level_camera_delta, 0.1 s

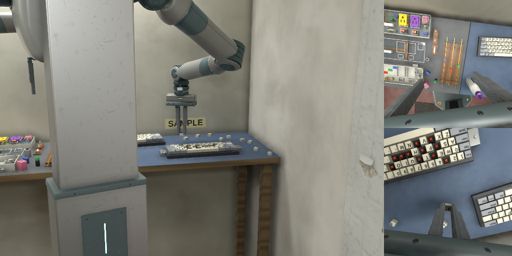R -45 475 1894, 0 100 1, -98 0 19, 16. L -547 261 1703, 0 100 0, 89 0 45, 128. Base. Camera 1334, 0 24 97, 100 0 0

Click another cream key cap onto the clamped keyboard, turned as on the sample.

R501493425499472500494 L500500500 B500500500
